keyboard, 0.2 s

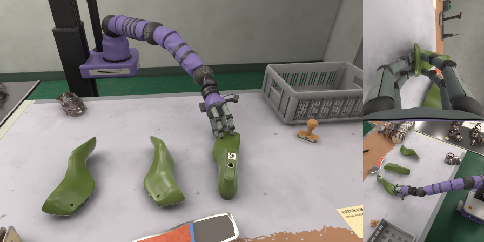R 141 478 627, 24 40 -88, -3 -91 -42, 6, tips 18 -22 145, 18 0 143, -18 1 143, -18 -24 145. Camera 528, 0 56 83, 100 0 0

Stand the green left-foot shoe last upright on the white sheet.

> d2 r4 w20 x6
